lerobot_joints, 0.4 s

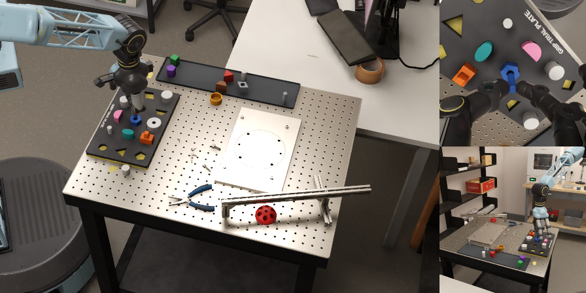R joints 90 51 73 130 -61 53 -73, 464 -238 974, -1 7 -100, -11 99 7, 7, tips 0 -16 176, 30 94 176, 0 14 178, -30 95 176. Torso joints 558. Base. Camera 283 -1594 2383, 20 61 -76, 95 -30 1
{"j1.pos": 89.9, "j2.pos": 51.1, "j3.pos": 73.3, "j4.pos": 130.2, "j5.pos": -61.0, "j6.pos": 53.3, "j7.pos": -72.7, "grip.pos": 4, "thumb_x.pos": 0.0, "thumb_y.pos": -16.3, "thumb_z.pos": 175.6, "index_x.pos": 30.3, "index_y.pos": 93.9, "index_z.pos": 176.1, "middle_x.pos": 0.0, "middle_y.pos": 13.8, "middle_z.pos": 177.8, "ring_x.pos": -30.3, "ring_y.pos": 95.0, "ring_z.pos": 176.3, "t1.pos": 557.6, "forward.pos": 0.0, "left.pos": 0.0, "turn_left.pos": 0.0}

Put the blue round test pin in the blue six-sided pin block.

{"j1.pos": 89.4, "j2.pos": 51.4, "j3.pos": 72.3, "j4.pos": 130.3, "j5.pos": -61.7, "j6.pos": 52.8, "j7.pos": -72.3, "grip.pos": 0, "thumb_x.pos": 0.0, "thumb_y.pos": -9.5, "thumb_z.pos": 173.0, "index_x.pos": 30.3, "index_y.pos": 94.0, "index_z.pos": 176.0, "middle_x.pos": 0.0, "middle_y.pos": 2.7, "middle_z.pos": 173.1, "ring_x.pos": -30.3, "ring_y.pos": 94.9, "ring_z.pos": 176.3, "t1.pos": 557.6, "forward.pos": 0.0, "left.pos": -0.1, "turn_left.pos": 0.0}
